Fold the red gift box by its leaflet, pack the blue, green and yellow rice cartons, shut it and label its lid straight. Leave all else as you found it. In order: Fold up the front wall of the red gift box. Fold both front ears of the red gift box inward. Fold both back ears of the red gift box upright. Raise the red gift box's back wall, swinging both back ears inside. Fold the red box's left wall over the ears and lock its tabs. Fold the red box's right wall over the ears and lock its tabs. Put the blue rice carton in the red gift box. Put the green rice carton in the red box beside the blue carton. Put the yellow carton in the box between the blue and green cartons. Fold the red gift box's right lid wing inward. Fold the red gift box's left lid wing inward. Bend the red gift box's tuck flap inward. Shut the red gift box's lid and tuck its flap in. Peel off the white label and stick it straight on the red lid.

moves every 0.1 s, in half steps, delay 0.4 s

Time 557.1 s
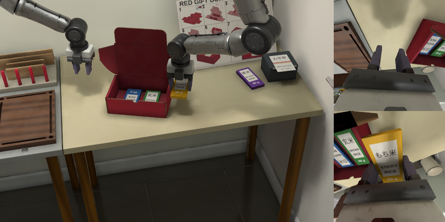C540 R504772620500600500599500483059e567693580 L413765639499600500599501484036e346672639

R425500513
R462500509
hold
hold
hold
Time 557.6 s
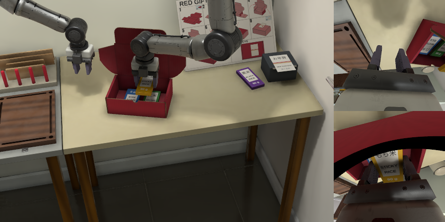C540 R472773627500600500599500484059e540702587 L412765639499600500599501484036e346672639

hold
hold
R500512500
R501526502
R500546503
R500562503
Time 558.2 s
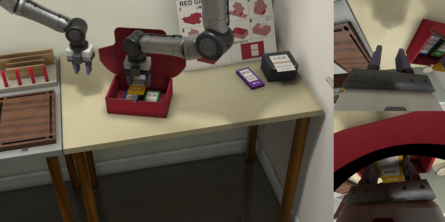C540 R467773628500600500599500484059e535703589 L413765639499600500599501484036e346672640

R500566500
R501558502
R500542500
R500528500
R499514498
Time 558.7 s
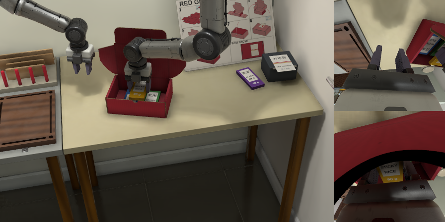C540 R467782628500600500599500484059e532703591 L413765639499600500599501484036e346672640

hold
R503500500
hold
hold
hold
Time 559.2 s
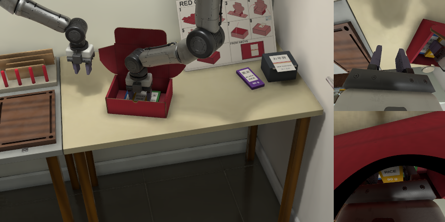C540 R467792628500600500599500484059e528704593 L413765639499600500599501484036e346672639

R499500498500500500512
hold
hold
hold
hold
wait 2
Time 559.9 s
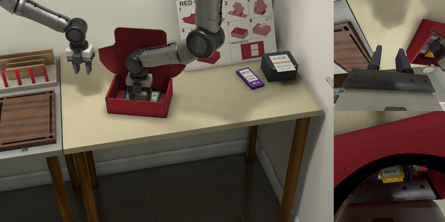C540 R468792628500600500599500484059e528704593 L413765639499600500599501484036e346672640

hold
R501478502500500500477e514500499 L504490505504514495500
R501450502e527500493 L507476510507530490500
R501420502 L512460516511548484500
R506404498 L516450521516560481500
R544418492500492500500 L517444520516566478500
R588446487500482500500 L517444520516566478500e476452528
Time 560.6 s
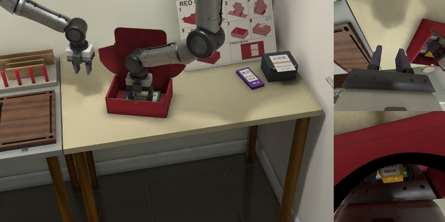C540 R468789628500600500599500484071e531703593 L413764639502600501597499478036e345670640

R623470481499478498500e623474488 L521444522516566478500
R633478481499476498500e631464492 L520444520516568478500
R637482480500474500500e631454492 L518442517516568478500
R636480481500474500500e627444493 L518444517516568478500
R627478490500474500500e616440501 L520446517514566479500
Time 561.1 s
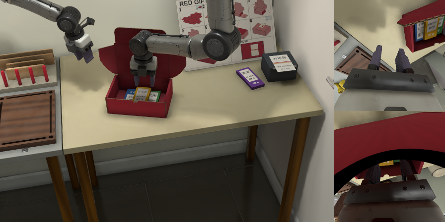C540 R476771627500600500599500490048e544702587 L417752644520598508575490434036e339662645

R610476508500474500500e600440513 L524448515514566479500
R583472538507470502500e577450527 L530450513514562479500
R555468564514466505500e559462539 L538452511512554483500
R531466589518462507500 L561454512507532490500
R518464598518462507500 L582456509
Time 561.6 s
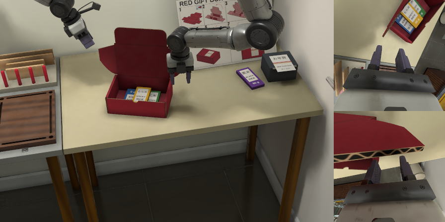C540 R513765622500600500599500515048e582686586 L422736649544590500516493402036e335646655

R510468587515468506500 L581466505
R506476565511478504500 L561476502500500500500
R502488533507488502500 L531488502
R501496512503496500500 L511496502
hold
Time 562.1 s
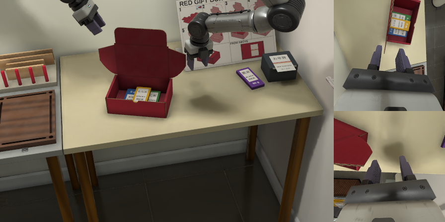C540 R524756641493599512589501545048e593679598 L437724651552585492484500401036e343647667

hold
R490500500 L508514501
R483500500500502500500 L517528500500502500500
R486500501 L526540498
L529546496
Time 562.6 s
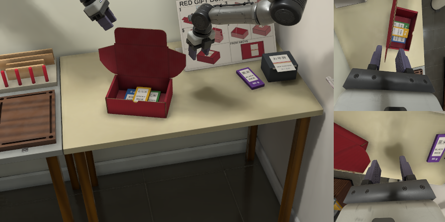C540 R525754647491599515586500551048e594678600 L443721651552585492484500401036e346649670

L528542497
R502500499 L519532496
L509516498
hold
hold
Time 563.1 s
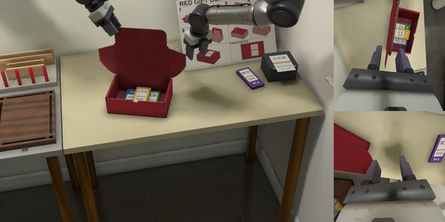C540 R523754648491599515586500551048e592680600 L448729651552585491483500401036e351656671

L498500501
L498500501500500500464
hold
L500500500
hold
hold
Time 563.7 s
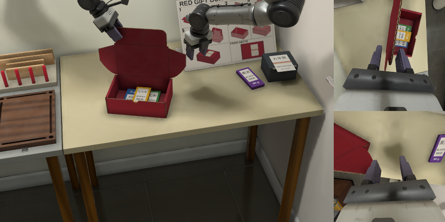C540 R523754647491599515586500551048e592680600 L450733651552585491483500401036e354659671

hold
hold
hold
hold
hold
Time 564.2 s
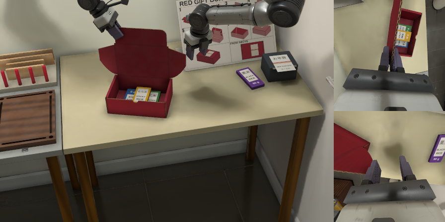C540 R523754647491599515586500551048e592680600 L450733651552585491483500401004e354659671

R489500496
R480500487
R483500478500506500500
R491500472500512500500
R492500466501516502500
R487500460504520502500
R481502457511522504500
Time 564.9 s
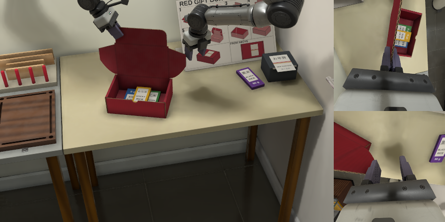C540 R521754646491599515586500551048e591681600 L451733651552585491483500401003e354659671

R473504457518522507500e486504448
R467504462522514509500
R463504470522504509500
R463504480522490509500
R465504493520476507500
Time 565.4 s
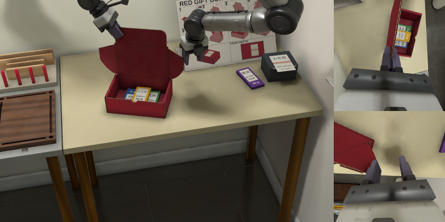C540 R518754638493598519593500537047e589682591 L450733651552585491482500402003e354659671

R468504507519452508500
R469504518516430511500
R471502524514424512500
R469502525512426513500
R465502523511430514500e520486607
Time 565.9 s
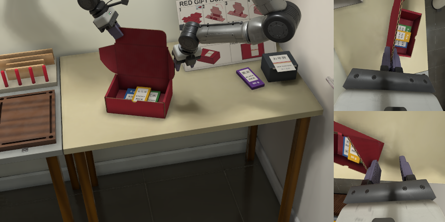C540 R510755631485592537592500539048e585682582 L450733651552585491482500402003e354659671

R465502523508432514500
R467502519505438514500
R471502514504448512500
R474500509500468507500
R479500506500488503500
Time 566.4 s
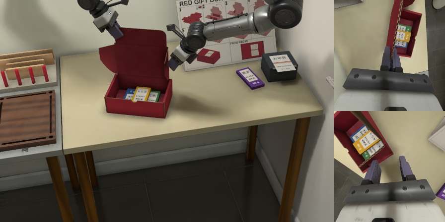C540 R501756637450583526546500589048e593678608 L450733651552585491482500402003e354659671

R486500501
hold
hold
hold
R498500501500502500460
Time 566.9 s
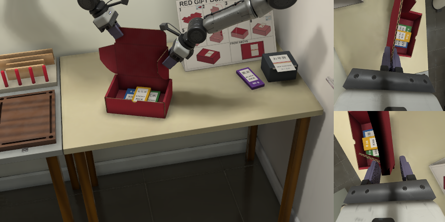C540 R494756640439579510516500599048e591677624 L450733651552585491483500402003e354659671

R497500502500500500460
R497500502500500500460
hold
R500500500
hold
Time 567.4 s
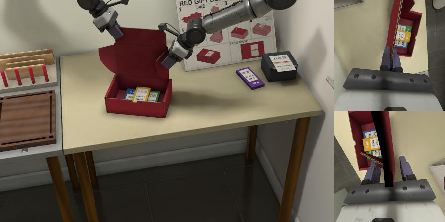C540 R494756640439579510517500599048e591677624 L450733651552585491483500401003e354659671

R500500500500500500460
R500500503500500500465
hold
hold
R498500494
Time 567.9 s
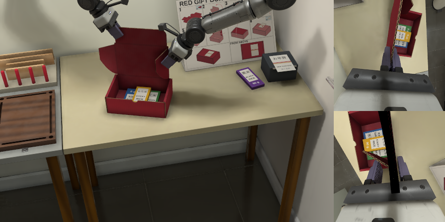C540 R494756640439579510516500599035e591677624 L450733651552585491483500401003e354659671

hold
R499500496500500500500
R498500497
hold
R499500506
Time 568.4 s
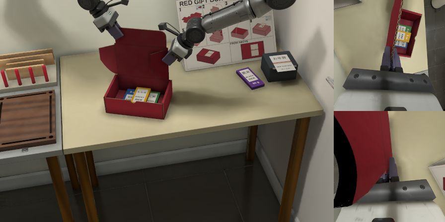C540 R494756641439579510516500599005e591677625 L450733650552585490481499402003e355659672

R501500514
R501500514
hold
hold
hold
hold
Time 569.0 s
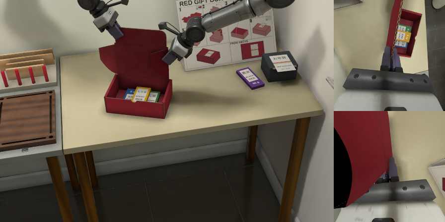C540 R494756642440579509516501599005e590676626 L450733651552585491482500402003e355659672

L501498502500498500540
L501498502500498500540
L501496502500498500540
L500496500500498500540
L500496500500498500540
L496498501500498500535
L476498505501496502500
L453498507501494504500
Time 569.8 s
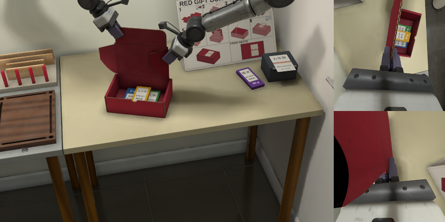C540 R494756642439579509516500599005e590676627 L451733651552585491483500402009e354659671

L424500514502492509500
L408502521501486512500e443446470
L416510525498468517500
L439518528494450522500
L455526531491440524500
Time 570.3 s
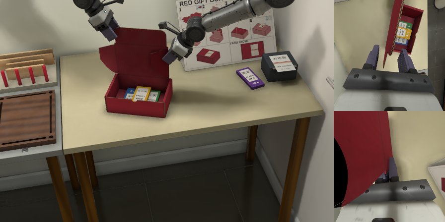C540 R494756642439579510516500599005e590676626 L442732652549587494487500401048e348654668

L459528533492436526500
L464532532493434528500
L470536527494436525500
L480550523494450519500e522534503
L488564517497466512500e528536507
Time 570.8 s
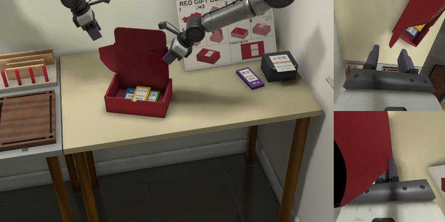C540 R494756642439579510516500599005e590676626 L426736659534594505524496403048e341651661

L502564509498484507500
L508554501
L507532500
hold
hold
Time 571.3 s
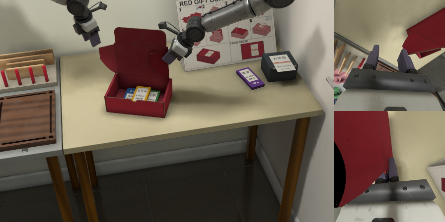C540 R494756642439579510516500599005e590676626 L421749665514598511563500423048e345659659

hold
L509500496
L514500489500502500500
L512500479500498500500
L500500473500490500500
L497500462502482499500
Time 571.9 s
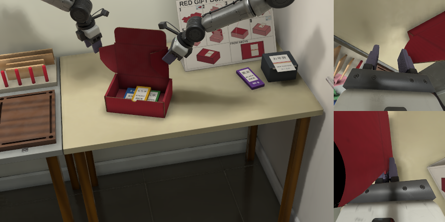C540 R494756642439579510516500599005e590676626 L422754665513599511564500423048e348663660

L498500457503478498500
L504502452508478491500
L510504453515480486500
L517504452518486484500
L525504459518496484500
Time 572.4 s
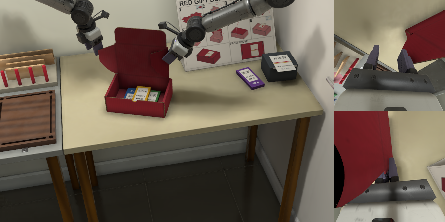C540 R494756642439579510516500599005e590676626 L423755660512598512568501427047e348665656

L529504469516510485500e505516476
L531504482516524485500e507510492
L532502496515548484500e505496516
L535502507512568483500
L535502514509576486500
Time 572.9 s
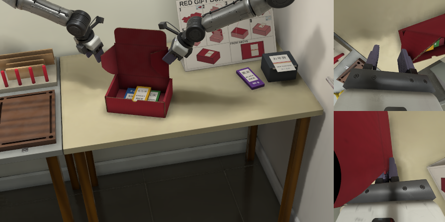C540 R494756642440579510516500599005e590676626 L426755648520594526577500437048e346670644

L538502511506574485500
L542502509504572485500
L540502507502568483500e545480594
L538502507501562484500
L532502503499552488500
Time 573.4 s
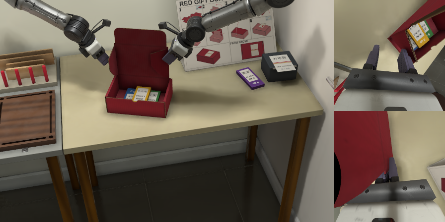C540 R494756642439579509516500599005e590676626 L434756648545587521542500409048e348669650

L527502500498530494500
L522500499499510498500
L512500496
hold
L503500500
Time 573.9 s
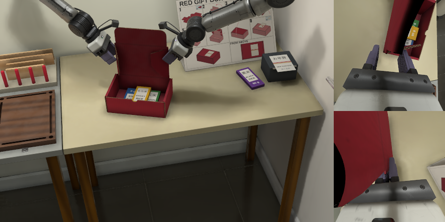C540 R494756642439579510516500599005e590676626 L444757649560580491485500401048e359664672

hold
L503500500500500500460
L503500500500500500460
L504500499500498500460
L504500499500498500460
L503500500501498502466
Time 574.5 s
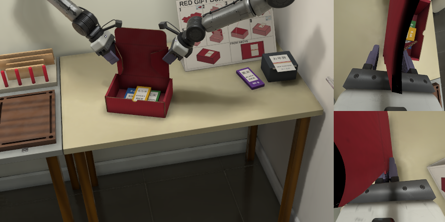C540 R494756642439579510516500599005e590676626 L446757649560579488480500402048e362664675

hold
L502502496
hold
hold
hold
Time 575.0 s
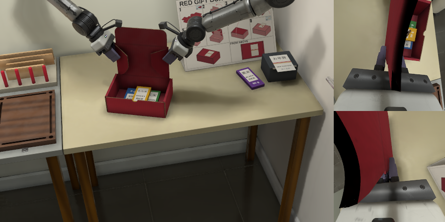C540 R494756642439579509515500599005e591676627 L446756649561579489481501402010e362664674

hold
hold
L504502499
L505500506
L506500515
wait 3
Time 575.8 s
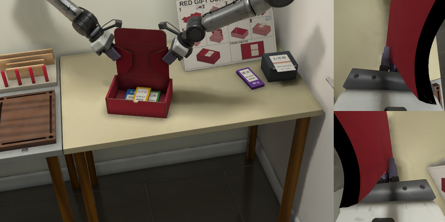C540 R494756642440579509515501599005e590676627 L446757649560579489481500402005e362664674

R497498500500502500540
R497498500500502500540
R497496500501500502540
R498498501500500500540
R500498500500500500534 L501500502
R503498500
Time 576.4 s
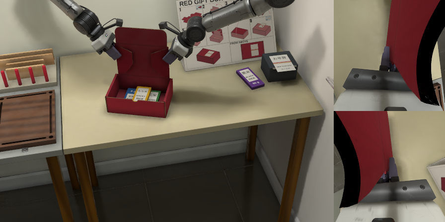C540 R494756642440579510516500599005e591676626 L447757651560579488480500402005e363663676

R516496498
R536496495
R561494492500502500500
R577492490
R575486494
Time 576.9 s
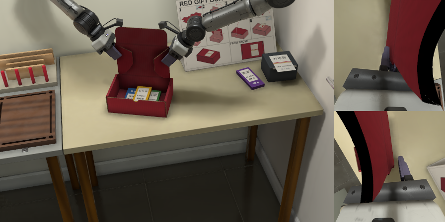C540 R494755642439579510516500599045e592675626 L447757651560579488481500402005e364664676

R559478506
R525462534
R492446556
R466438568499500498500
R451442559497500492500
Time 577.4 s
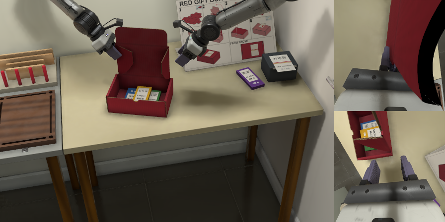C540 R509753640439579511517500599053e600667622 L447757651560579488481500402005e363663676

R433452545495500476500
R421462528493500460500e428534581
R410470517491500452500e400544597
R407470512492500449500e373542604
R406470508492500449500e354538601
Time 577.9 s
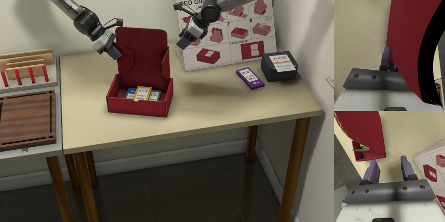C540 R506739654443581510517501598053e599661637 L447757651560579488481500402005e363663676

R412470508493500450500e346526592
R426476508495500459500
R448480507496500468500
R474490502
hold
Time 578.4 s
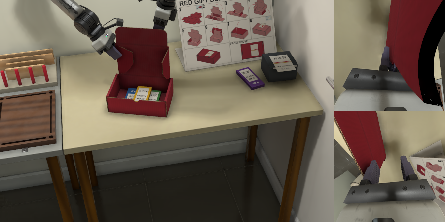C540 R485732658477597503518501598053e575669657 L447757651560579488481500402005e364663676

hold
R500500500500498500500
hold
hold
R501500494
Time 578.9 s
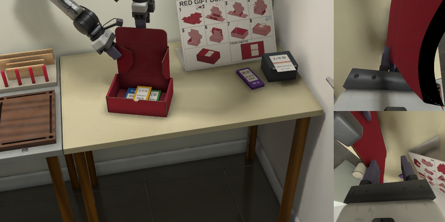C540 R473728659500600500518500598053e554671668 L447757651560579488481500402005e363664676

R500500487500498500500
R497500480
R496502478 L500502500500500500500
R494506472 L500502500
R495510466
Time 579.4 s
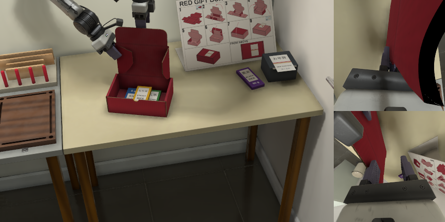C540 R473727658500600500517500599053e553672668 L447756651560579488481500402005e363664676

R494516462
R495524464
R496532468
R497538472
R499540478
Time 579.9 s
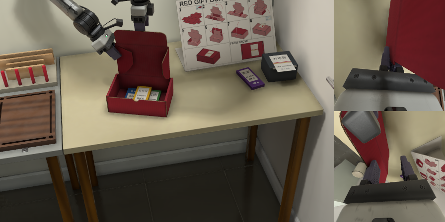C540 R472728652500600500516500599052e552675665 L447757651560579488480500402005e363664676

R500540483
R501528492
hold
hold
hold
